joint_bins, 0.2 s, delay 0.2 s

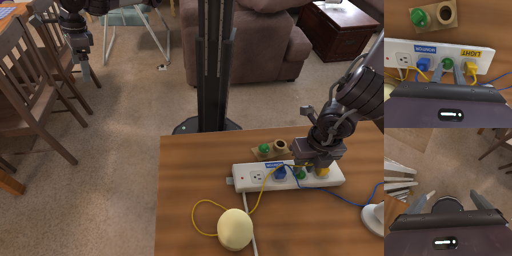R joints -28 4 13 136 19 -97 13, 327 -351 985, 19 -17 -97, -64 -77 0, 110. L joints 57 60 -92 83 -57 -13 130, 428 364 829, 0 0 -100, -33 94 0, 26. Torso joints 859. Base. Camera 798 171 1382, -61 -21 -77, -27 96 -5

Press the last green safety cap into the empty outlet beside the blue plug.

128 128 128 128 128 128 128 255 124 141 129 154 127 120 138 59 128 128 128 128
